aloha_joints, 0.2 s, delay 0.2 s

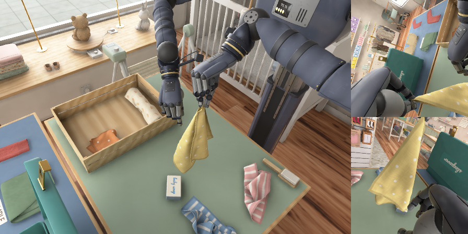R joints 45 50 -73 108 62 -34 15, 470 -86 997, -8 28 -96, 73 67 14, 23, tips 15 20 124, 15 73 125, 6 43 74, -10 41 66, -21 39 60. L joints 78 24 -85 120 34 -94 51, 498 26 1167, 27 32 -91, -85 53 -6, 0, tips 14 -41 125, 16 -53 126, 6 -45 63, -10 -43 56, -22 -41 51. Torso joints 879. Base. Camera 872 329 1604, -46 -51 -72, -76 65 3
[1.359, 0.417, -1.476, 2.096, 0.594, -1.640, 0.895, 0.00, 0.014, -0.041, 0.125, 0.016, -0.053, 0.126, 0.006, -0.045, 0.063, -0.010, -0.043, 0.056, -0.022, -0.041, 0.051, 0.792, 0.870, -1.273, 1.882, 1.086, -0.600, 0.263, 0.24, 0.015, 0.020, 0.124, 0.015, 0.073, 0.125, 0.006, 0.043, 0.074, -0.010, 0.041, 0.066, -0.021, 0.039, 0.060, 0.879, 0.000, 0.000, 0.000]

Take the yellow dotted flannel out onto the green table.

[1.360, 0.417, -1.476, 2.097, 0.594, -1.641, 0.896, 0.00, 0.017, -0.062, 0.118, 0.021, -0.031, 0.116, 0.006, -0.045, 0.063, -0.011, -0.043, 0.056, -0.021, -0.041, 0.051, 0.749, 0.924, -1.221, 1.959, 0.993, -0.603, 0.407, 0.25, 0.015, 0.020, 0.124, 0.015, 0.074, 0.125, 0.006, 0.044, 0.075, -0.010, 0.041, 0.065, -0.021, 0.039, 0.059, 0.879, 0.000, 0.000, 0.000]
